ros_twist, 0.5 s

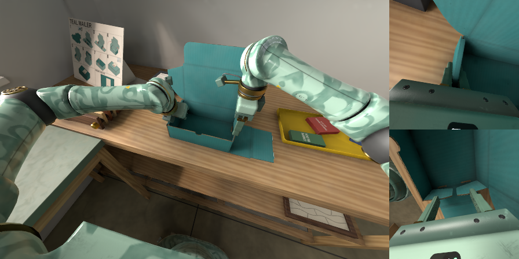R 529 -54 81, 1 1 -100, 100 -6 1, 72. L 568 173 31, 55 -4 -83, -7 -100 0, 10. Base. Head 14 50. Camera 201 18 409, 62 15 -77, 24 -97 0

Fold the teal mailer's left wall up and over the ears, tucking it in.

right_twist: {linear: {x: 0.000, y: 0.000, z: 0.000}, angular: {x: 0.00, y: 0.00, z: 0.00}}
right_gripper: {position: 0.073}
left_twist: {linear: {x: 0.001, y: 0.001, z: 0.002}, angular: {x: 0.00, y: 0.00, z: 0.00}}
left_gripper: {position: 0.006}
cmd_vel: {linear: {x: 0.000, y: 0.000}, angular: {z: 0.000}}
head: {pan: 0.00, tilt: 0.00}
